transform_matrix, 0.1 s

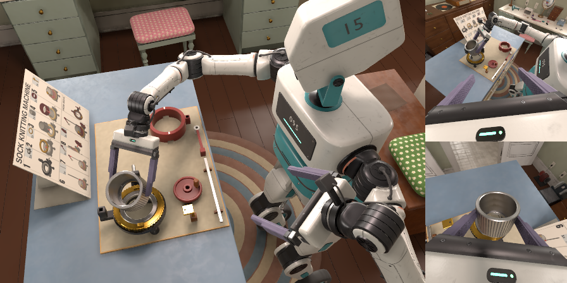R 635 -87 172, 40 49 -77, 77 -64 0, 110. L 338 228 430, 22 -73 -64, -86 -46 22, 128. Base. Camera 612 559 1161, -22 -57 -79, -93 38 -2
right matrix: 0.494 0.771 0.401 0.635 0.596 -0.636 0.489 -0.087 0.633 -0.003 -0.774 0.172; gripper: 0.110
left matrix: 0.454 -0.862 0.223 0.338 -0.504 -0.455 -0.734 0.228 0.734 0.221 -0.642 0.430; gripper: 0.128
base: 0.000 0.000 0.000

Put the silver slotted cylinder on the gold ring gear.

right matrix: 0.488 0.771 0.410 0.640 0.590 -0.637 0.496 -0.060 0.643 0.000 -0.766 0.156; gripper: 0.100
left matrix: 0.453 -0.863 0.223 0.338 -0.504 -0.454 -0.735 0.228 0.736 0.221 -0.641 0.431
